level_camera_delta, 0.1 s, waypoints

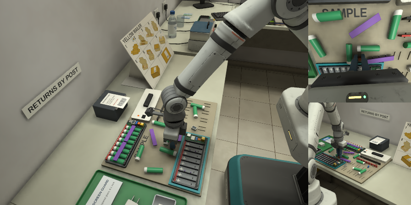R 43 625 463, 1 100 1, 27 -1 96, 10. Base. Camera 1408, -3 66 75, 100 5 0

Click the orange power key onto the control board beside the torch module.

R505482500500500500490 B500500500
